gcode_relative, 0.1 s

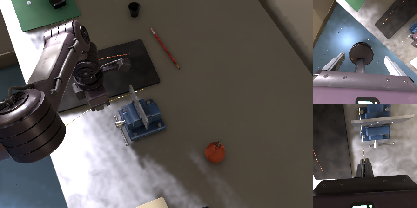R 526 -346 936, 8 -6 -100, -57 -82 0, 1. L 476 -35 1212, 0 0 -100, 0 -100 0, 110. Camera 70 -754 1948, 46 24 -86, 52 -85 4

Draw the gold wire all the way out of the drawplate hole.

T1 G91 G1 X-11.1 Y7.5 Z1.6 A1.2 B1.2 C0.2 S0.4
